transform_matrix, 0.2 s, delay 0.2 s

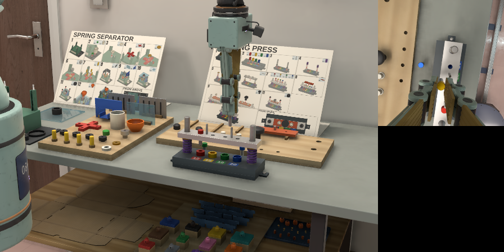R 684 37 178, 2 0 -100, -52 -85 -1, 14. Base. Camera 387 -1381 579, 12 94 -30, 99 -13 0
matrix: 0.852 -0.524 0.021 0.684 -0.524 -0.852 -0.001 0.037 0.018 -0.010 -1.000 0.178; gripper: 0.014
base: 0.000 0.000 0.000

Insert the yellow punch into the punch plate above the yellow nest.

matrix: 0.852 -0.523 -0.001 0.641 -0.523 -0.852 0.001 0.043 -0.001 0.000 -1.000 0.165; gripper: 0.008
